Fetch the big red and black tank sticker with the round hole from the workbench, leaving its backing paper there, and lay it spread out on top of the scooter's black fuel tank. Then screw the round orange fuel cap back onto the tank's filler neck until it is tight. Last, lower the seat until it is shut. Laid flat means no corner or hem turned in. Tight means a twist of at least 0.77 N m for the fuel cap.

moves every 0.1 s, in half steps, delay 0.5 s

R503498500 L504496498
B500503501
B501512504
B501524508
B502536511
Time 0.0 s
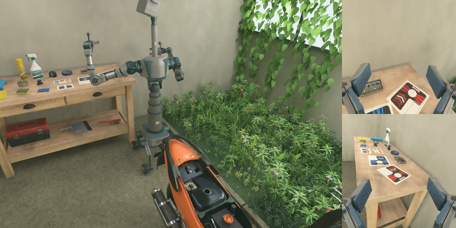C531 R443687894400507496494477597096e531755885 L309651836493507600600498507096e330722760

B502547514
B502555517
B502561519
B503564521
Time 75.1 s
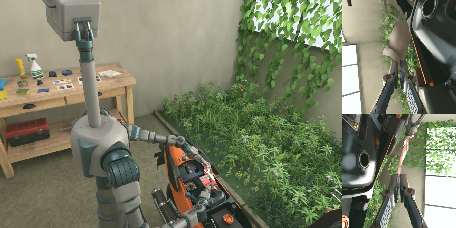C531 R565771485535520592507402519001e481749391 L567769539578540451467592522001e447726556

hold
hold
hold
hold
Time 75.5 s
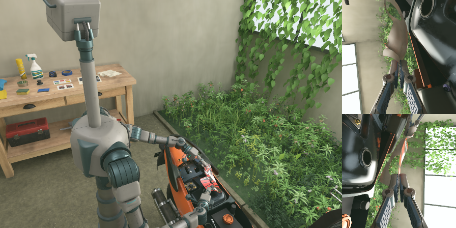C531 R566772485535519592507402518001e481749391 L567770538578541452466591522001e448726556

R499500502 L497500500499498502500
R499506502500500503500 L499504502499498504500
R500512503500500507500 L499512502501498506500
R500518503498502509500 L499516504500498507500
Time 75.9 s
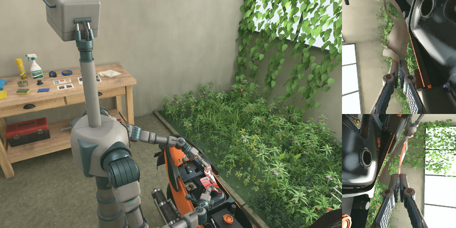C531 R566772485535519592507402518001e481749391 L567770538578541452466591522001e448726556

R500522503498502509500 L498520506498498509500
R498522503498502509500 L498520503499498512500
R494522501497502508500 L494520501503498512500
R490522500496502505500 L490518500506498512500
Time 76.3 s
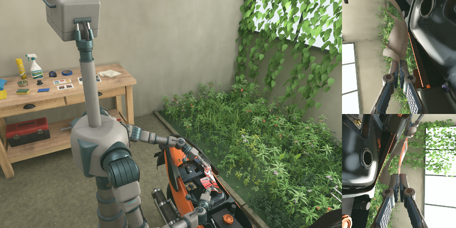C531 R566774485534520592509402518001e481749392 L567772539577542453463591521001e449726555

R487522498 L487516500507500510500
R486520499496500502500 L486516499507500510500
R486520499494500501500 L485516497507500510500
R487520498491500498500 L485514497509502512500
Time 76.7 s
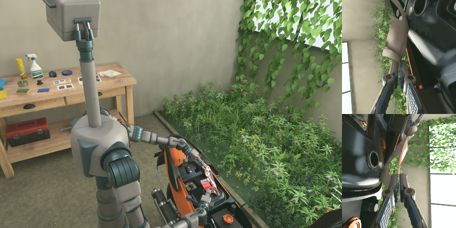C531 R566778486534523591515403518001e482750394 L567776540575547453457588520001e451725554

R486520499490498500500 L485514497510502513500
R487518500490498500500 L487512498510502513500
R491514498493498500500 L488510499507500510500
R493508500496500499500 L493504500
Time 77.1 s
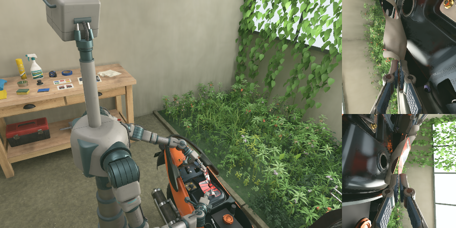C531 R564784485534526590517404521001e480750394 L565781540571555456450583524001e451724556

R496502499
L496498499502500501500
hold
hold
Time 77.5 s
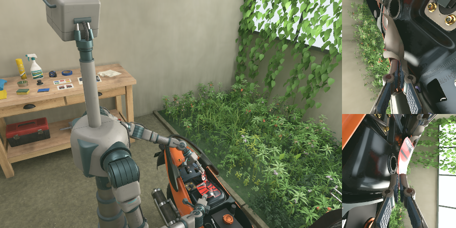C531 R561789485533532589517405528001e480750393 L562785539565565460443576531001e452722557

hold
R497500500497500500500 L498498499502502501500
R496504499494498501500 L497502498503502502500
R494510501493498500500 L495510496505504506500
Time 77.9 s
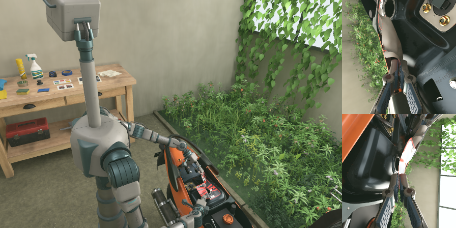C531 R561790485534532588516406528001e480750392 L562785539564566461442575531001e452722558

R494516501490500500500e504500505 L492514497510504510500
R492518501487498500500e505500506 L492516497512504511500
R492518501486498499500e509498502 L494516498510502510500
R494514501488498499500 L497514498507500510500
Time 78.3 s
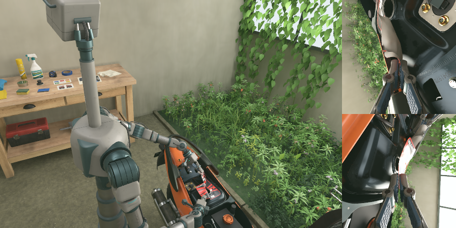C531 R561790485533534588517406529001e481750392 L562786539563567461442575532001e452721557

R497508500493498500500 L497508498507500508500
hold
L499500502
R498498499498500499500
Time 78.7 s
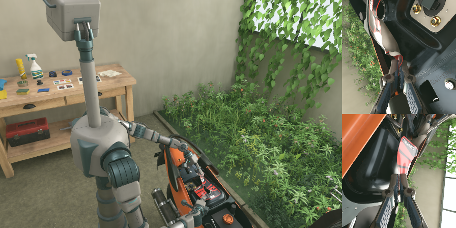C531 R559794485532541585516409538001e481749392 L561790538557574464437568539001e456720556

hold
hold
hold
hold
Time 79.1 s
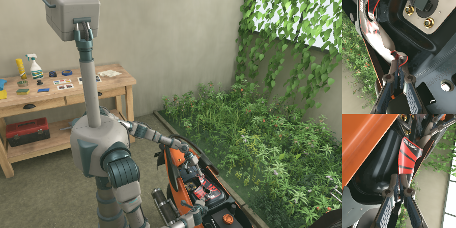C531 R559796486531544584516410541001e482749392 L561791538555577466435564541001e457719555

R497498498 L497496500500498500500
R494498495
R492498494502502501500 L496496502
R494498495
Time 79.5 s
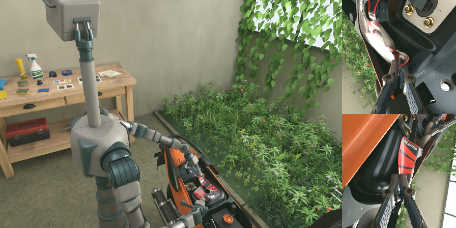C531 R559796485532544584515410542001e482749392 L561791538555577466435564541001e457719555

L498496503
R498496499
L499496502500498500500
hold
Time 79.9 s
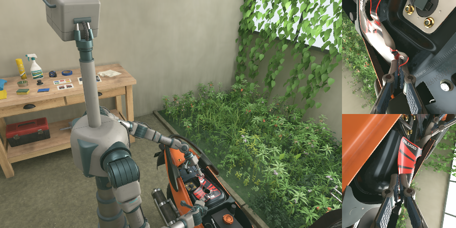C531 R559796485532544584515410541001e481749391 L561791538555576466435564540001e457719555

hold
hold
R500492500503500500500 L500492500497500498500
R503484500506500499500 L500486500495500494500
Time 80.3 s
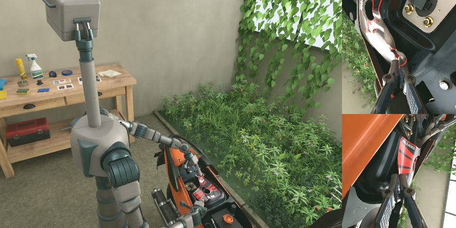C531 R558796484532544584516410541001e481749391 L560791539555577466435564540001e456719556

R506474502513502500500 L503480500491498488500
R510464503517502500500 L506472499487496483500
R513460502517502500500 L509466502486496482500
R515458503516502499500 L512464504486498482500
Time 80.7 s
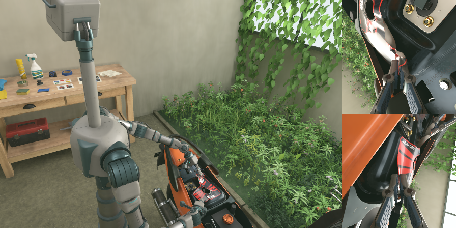C531 R558796484532543584516410540001e481749391 L561791539555576465435565539001e456719556

R516460505513502500500 L514466501486500482500
R519460501511502498500 L516468499489498482500
R519460501510500497500 L518466503489498482500
R518460503508500499500 L516466502489498484500
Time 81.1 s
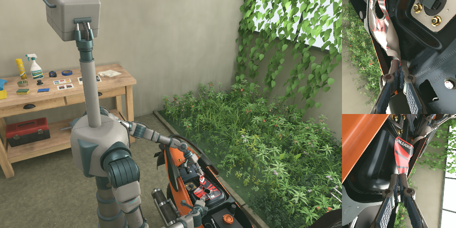C531 R560791485533535588517407532001e481749391 L562787539562568462440573533001e453721557

R516462502507500500500 L513466502491500488500
R513464502506500499500 L513466502493500490500
R510472503 L510472503496500492500
R506482502 L506480502
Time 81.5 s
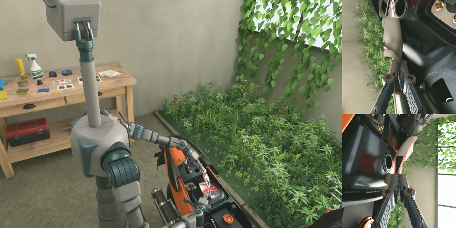C531 R564783485534527590516404523001e482749392 L566780539571556456450583526001e452723555

R500490500 L502486501500500497500
R498494499
L496496499498500499500
hold
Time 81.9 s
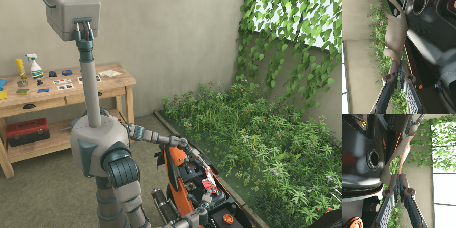C531 R568776486534523591516403518001e485748392 L569774540575547453457588520001e453723554

hold
R497494500 L498494499
R499492502 L498492499
R500488500 L497486498
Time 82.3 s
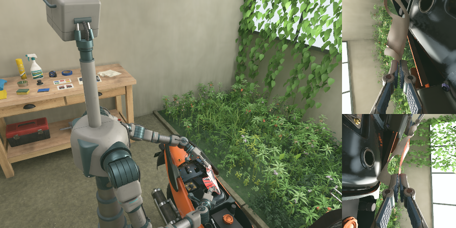C531 R569774486534523591516403518001e485748392 L570772540576546453459589520001e453723554

R500484500502502501500 L496482499500498500500
R500482500 L500482500
R503484500 L503484500
R504488498 L502488497
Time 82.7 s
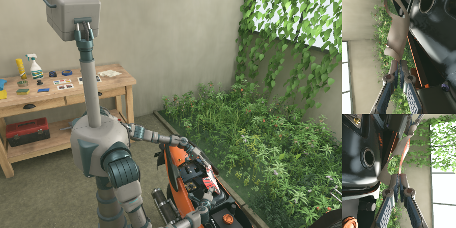C531 R569774486534523591516403518001e485748392 L570772540576545453459589519001e453723554

R503492500e501502508 L501492498
hold
hold
R497496500
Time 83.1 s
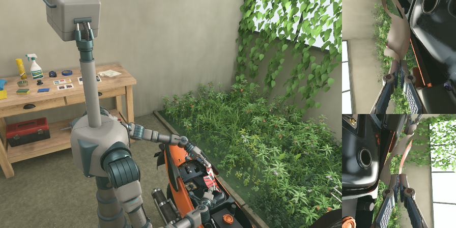C531 R570771486535522591517403518001e486748391 L571769540576546453458589519001e453722556

hold
hold
hold
hold
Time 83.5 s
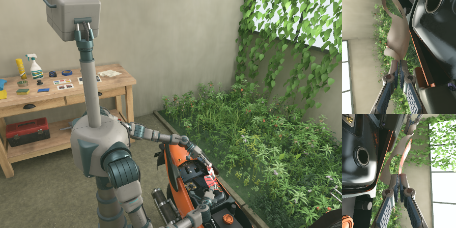C531 R570771486535522591517403517001e486748391 L571769540576546453458589519001e453722556

hold
hold
R496498499 L497498498
R494502498 L494500498
R492506497500500497500 L491506496
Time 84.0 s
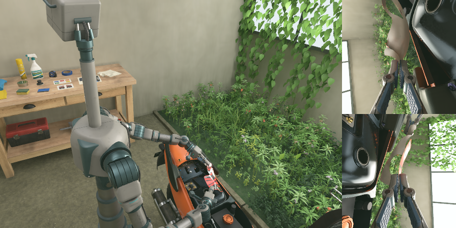C531 R570771486535522591517403517001e486748391 L571769540576546453458589519001e453722556

R491510496 L489510494
R491514496 L489512494
R492514497 L491514496
R497514498 L494514498
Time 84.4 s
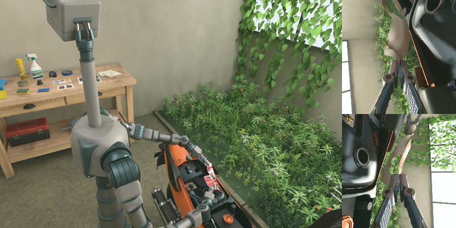C531 R570771486535522591517403517001e486748391 L571769540576546453458589519001e453722556

R496516499 L496516499
R493520500 L490518500503502502500
R486520499497500500500 L484518498504500505500
R483522500496500502500 L481518499505500506500
